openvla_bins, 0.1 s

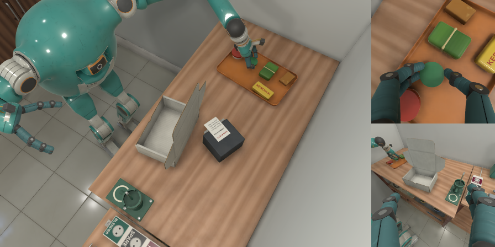R -394 8 865, 85 22 48, 1 90 -43, 126, tips 0 -75 146, 12 74 147, -12 74 147. L 301 -281 1310, 47 36 81, -13 93 -35, 40, tips 0 29 145, 12 -24 146, -12 -32 147. Base. Camera 1904, -1 -43 -90

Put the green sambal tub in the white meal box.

128 128 128 128 128 128 255 128 128 128 128 128 128 128 128 128 124 123 115 128 128 129 51 128 128 128 128 128 128 128 128 128 128 128 128
